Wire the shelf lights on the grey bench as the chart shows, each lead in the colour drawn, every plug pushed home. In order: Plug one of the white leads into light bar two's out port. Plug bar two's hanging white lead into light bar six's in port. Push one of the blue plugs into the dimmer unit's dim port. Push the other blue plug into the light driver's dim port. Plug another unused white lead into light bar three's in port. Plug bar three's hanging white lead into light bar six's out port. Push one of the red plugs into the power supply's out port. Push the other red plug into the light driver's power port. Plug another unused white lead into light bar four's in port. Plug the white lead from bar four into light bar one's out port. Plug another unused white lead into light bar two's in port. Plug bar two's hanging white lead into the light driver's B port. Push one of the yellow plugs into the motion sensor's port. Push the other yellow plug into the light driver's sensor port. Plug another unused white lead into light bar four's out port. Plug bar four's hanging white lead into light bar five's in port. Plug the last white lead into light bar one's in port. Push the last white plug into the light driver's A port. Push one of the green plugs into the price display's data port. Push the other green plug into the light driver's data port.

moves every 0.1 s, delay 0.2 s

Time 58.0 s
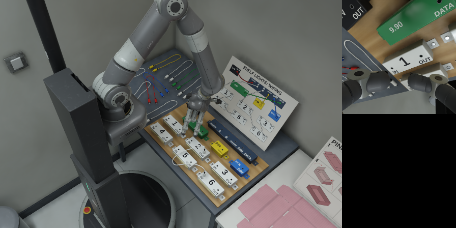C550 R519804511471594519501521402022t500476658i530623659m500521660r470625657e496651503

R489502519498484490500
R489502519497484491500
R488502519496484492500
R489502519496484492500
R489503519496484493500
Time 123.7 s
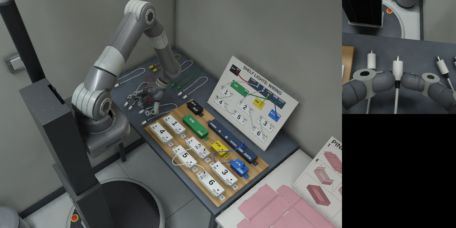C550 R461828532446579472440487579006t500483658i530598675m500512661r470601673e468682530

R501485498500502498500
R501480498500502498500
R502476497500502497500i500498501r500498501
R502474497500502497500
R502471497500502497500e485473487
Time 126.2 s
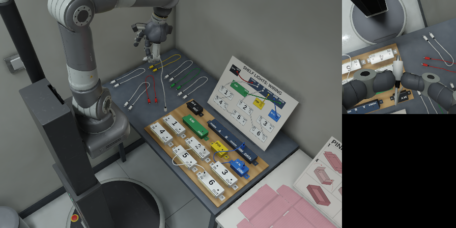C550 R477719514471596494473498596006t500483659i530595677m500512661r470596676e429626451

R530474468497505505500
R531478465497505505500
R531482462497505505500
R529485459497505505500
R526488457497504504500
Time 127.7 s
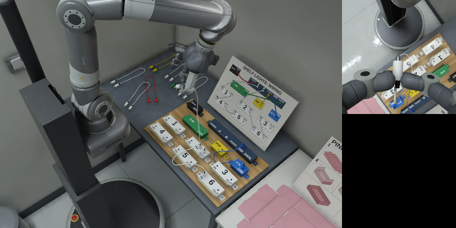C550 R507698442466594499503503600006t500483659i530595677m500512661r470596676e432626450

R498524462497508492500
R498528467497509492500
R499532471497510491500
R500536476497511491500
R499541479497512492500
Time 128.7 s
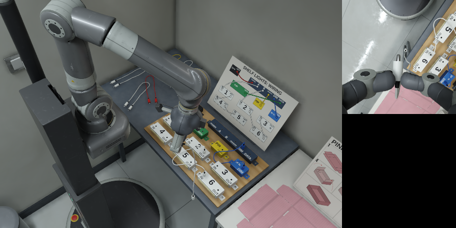C550 R506737410493600497544506589006t500483659i530595677m500512661r470596676e428626445

R508551508494513491500
R510547511493512491500
R512543513493512490500e535507533
R515540514492511490500e536511536
R517537517491510490500e537515539
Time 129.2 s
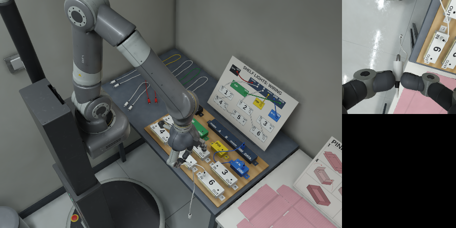C550 R510764413505599486566507575006t500483659i530595677m500512661r470596676e446628460

R520535520490510490500e536520545
R522531522489509490500e533527554
R524527524489508489500e527533560
R525523526489507490500e520537563
R525519526489506491500e512543566
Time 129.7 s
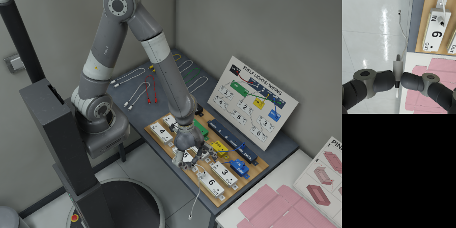C550 R521783422517592465581507559006t500483659i530595677m500512661r470596676e466642487

R526517525489506491500e503549566
R526517525489505491500e497553563
R525518524489504492500e494557558
R523520522490504492500e492560551
R521526520491503493500
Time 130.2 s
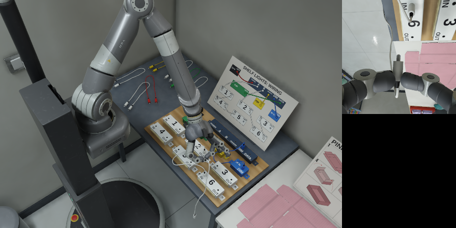C550 R536793435525579444588505547006t500483659i530595677m500512661r470596676e468670522

R518528517492503493500
R517525515493502494500
R516520515494502494500
R515517514494502494500
R512516512495501495500
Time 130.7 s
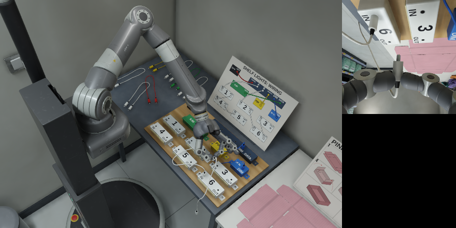C550 R547807444530565430592500540006t500483659i530595677m500512661r470596676e464703540

R507519507497501497500
R503519502
R501516500
R500511500500499500500t500515491i500499500m500477486r500499500
Rt500512493i500497501m500482489r500497501
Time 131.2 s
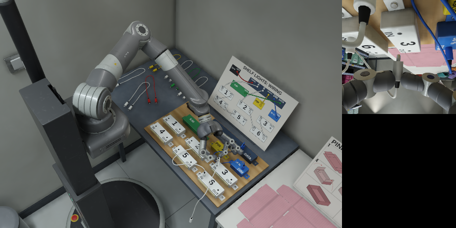C550 R551816448532559425593497537006t500483659i530595677m500512661r470596676e462719543

Rt500509495i500497501m500486493
Ri500499500m500486492
Ri500501500
hold
Ri500502499r500501499
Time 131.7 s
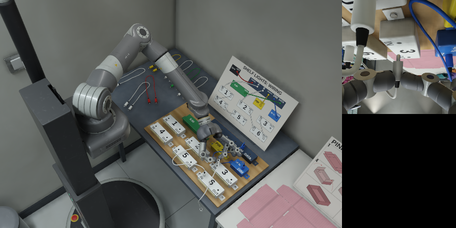C550 R551818448532558426592497538006t500483659i530592677m500512661r470593677e462720543

hold
hold
hold
R501502499501500502500
R502504498501499503500
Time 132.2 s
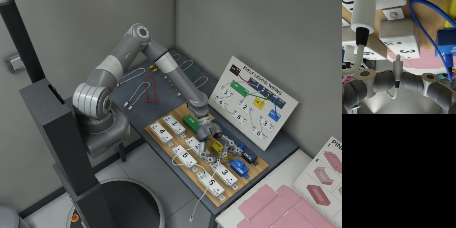C550 R551818448532558426592497538006t500483659i530594676m500512661r470594676e462720543

R503504498501499503500
R502504498501499502500
R501502499501499501500
hold
hold
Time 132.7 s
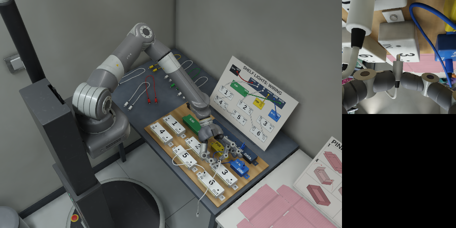C550 R552820448531561427592500539006t500483659i530594676m500512661r470594676e466718542

hold
R500504500
R500507500
R500507500
R499505499
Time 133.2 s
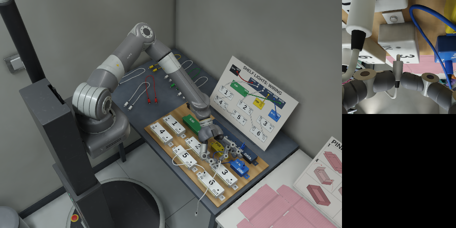C550 R552821448531561428592500540006t500483659i530594676m500512661r470594676e466719541

R499504499
R500503500
R500502502
R499501503t500511493m500484490
R499501503t500513493m500481489
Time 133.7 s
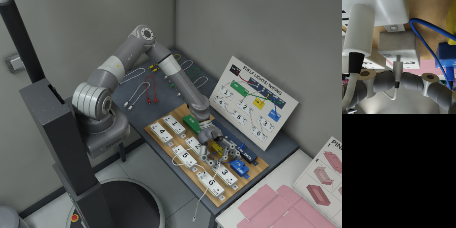C550 R552823447531561427592500540006t500483659i530594676m500512661r470594676e466720541

R499501503t500514492m500479487
R499501503t500516491m500477485
R499501503t500517489m500474482
Rt500518488m500473481
hold
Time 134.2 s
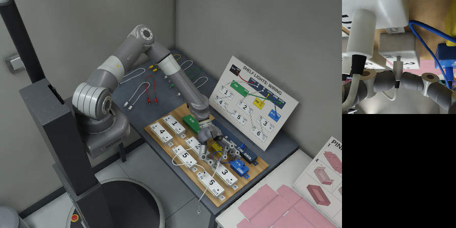C550 R552823448531561427592500539005t500483659i530594676m500512661r470594676e465720542

hold
hold
hold
R500503502
R500504502
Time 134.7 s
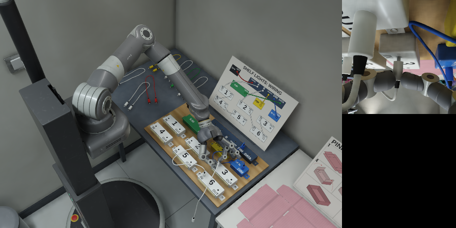C550 R552823448531561427592500539005t500483659i530594676m500512661r470594676e465720542

R500505502
R500506501
R500506501
R500507501
R500508501
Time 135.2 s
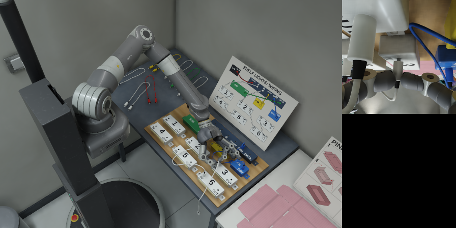C550 R552824448531561427592500539005t500483659i530595676m500512661r470594676e465721542

R500509501
R501508500
R500507500
hold
hold
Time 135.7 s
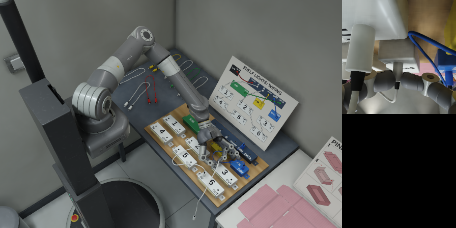C550 R552826449531561427592500540005t500483659i530595676m500512661r470594676e465722542

hold
hold
hold
hold
hold
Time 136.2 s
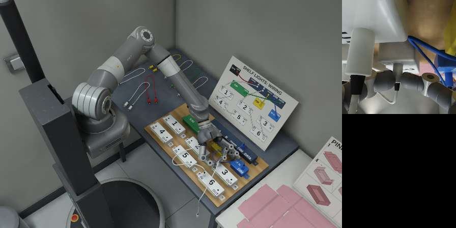C550 R552826449531561427592500540005t500483659i530595676m500512661r470594676e465722542

hold
hold
hold
R500503500m500474482r500501500
Rt500513491i500508496m500481487r500508496
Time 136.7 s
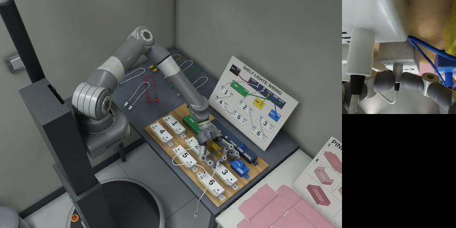C550 R552826449531561427592500540005t500483659i530595676m500512661r470594676e465722542

Rt500503497i500517491m500496495r500520489
Rt500496498i500523487m500506499r500522487
Rt500495499i500520486m500508500r500520486
Rt500494500i500518485m500509501r500513490
Rt500497500i500514487m500504500
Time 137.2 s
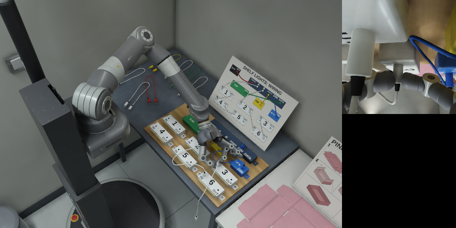C550 R552827449531561427592500540009t500482658i530614666m500514659r470614665e466723542

Ri500511490m500501500r500504497
Ri500505496
Ri500504496
hold
hold
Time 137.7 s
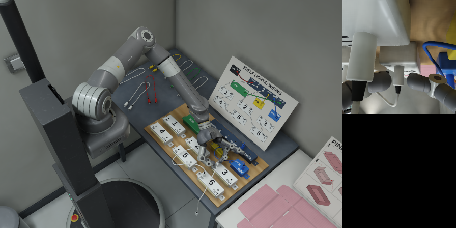C550 R551827448531561427592501539019t500478657i530626655m500520660r470625657e466723542

Ri500504497
Ri500503497
hold
hold
Ri500501499
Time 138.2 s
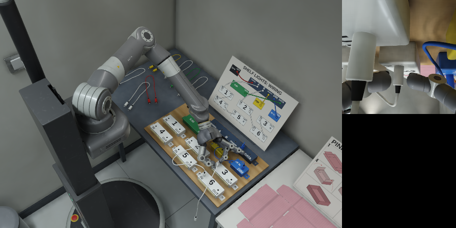C550 R551827449531561427592501539019t500478658i530625657m500520660r470625657e466723542

hold
Ri500505496
Ri500504497
Ri500502498
Ri500500499
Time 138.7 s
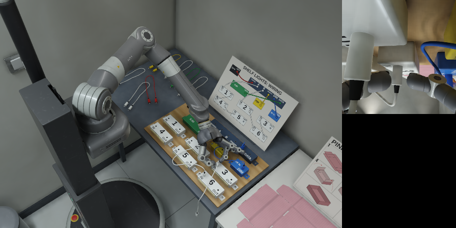C550 R552827449531561427592500540019t500478658i530624657m500520660r470625657e466723542

Ri500499500
Ri500502498
Ri500503497
Ri500503497
Ri500505496
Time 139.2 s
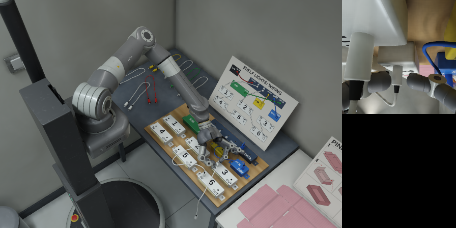C550 R552827449531561427592500540019t500478658i530621660m500520660r470625657e466723542

Ri500503497
hold
Ri500505496
Ri500503497
hold
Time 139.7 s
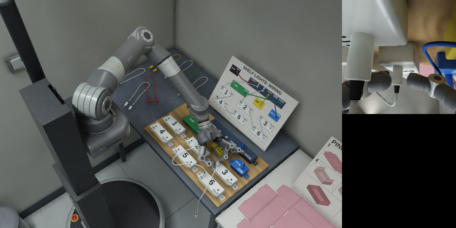C550 R552827449531561427592500540019t500478658i530620661m500520660r470625657e466723542

Ri500505496
Ri500503497
Rt500498500m500502500
R499493502i500505496
R498483504i500503497
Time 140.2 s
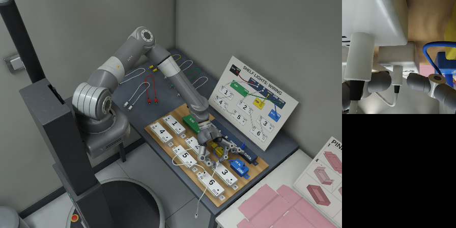C550 R552827449531561427592500540019t500478658i530621661m500520660r470625657e466723542

R497472507
R497463508i500505495
R497456508i500505496
R496453508i500508492
R496451508i500506495
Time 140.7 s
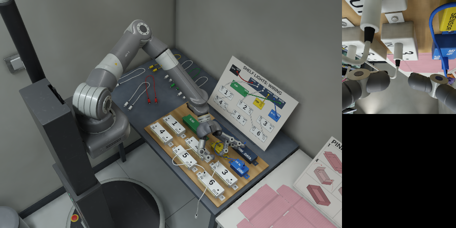C550 R550813452531562428592500540022t500476658i530619662m500522660r470624657e460708543

R497450508i500503497
R497451508
R496451508i500499501e479472496
R497453508e479476496
R497457508e482477494
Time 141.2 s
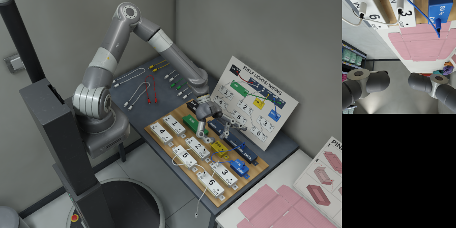C550 R548785457531562428592500540022t500476658i530625656m500522660r470624657e449688541

R498466506e485483495
R499475504e489490497
R499485502e494496499
Re498500501
hold
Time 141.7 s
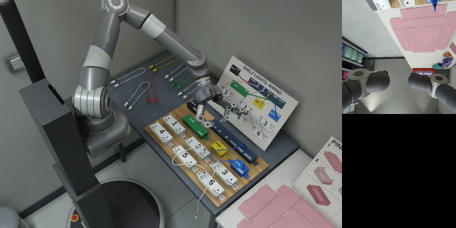C550 R547766460531562428592500540022t500476658i530625657m500522660r470624657e441678538

R501500500
hold
R500501500
R500504500e501505500
R500510500e500510500
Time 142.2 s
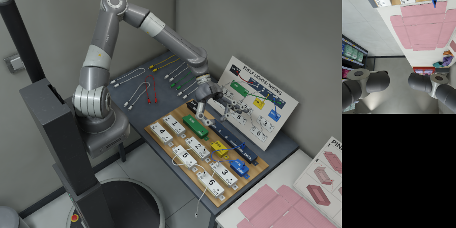C550 R547765460531561427592500540022t500476658i530625657m500522660r470624657e441679539

R500516500e500516500
R500521500e501520500
R500525500e502523501
R500523500e502522501
R500518500e500519500
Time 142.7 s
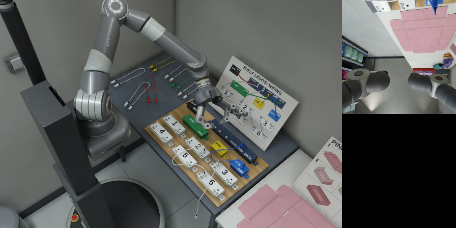C550 R547774460531561427592500540022t500476658i530625657m500522660r470624657e442688539

R500517500e500518499
R500519500e500519499
R500520500e500520500
R500520500e501520500
R500519500e501519500
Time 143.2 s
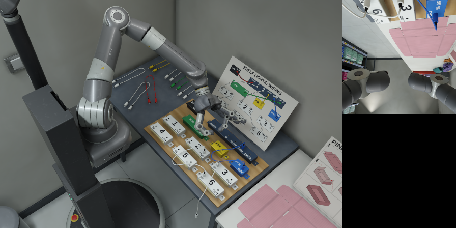C550 R547785460531561427592500540022t500476658i530625657m500522660r470624657e442699539

R500517500e500518499
R500519500e500519500
R499519500e500519500
R500518499e500519500
R500518499e500519499
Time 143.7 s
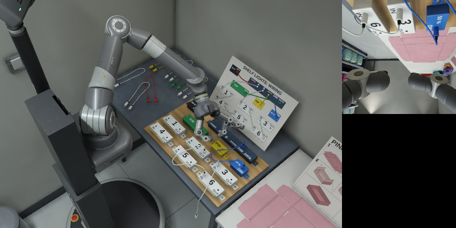C550 R547796460531561427592500540022t500476658i530625657m500522660r470624657e442710539

R500516500e499518498
R500510500e499512499
Re500505499
hold
hold
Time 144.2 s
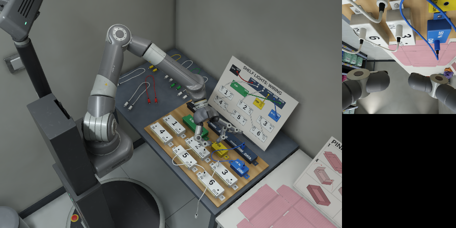C550 R547803460531561427592500540022t500476658i530625657m500522660r470624657e441717539

R500500500501501500500t500499500m500501500
R499500498503503498500t500496500m500504500
R498501496505504496500
R497501494507507493500
R496500492509509492500
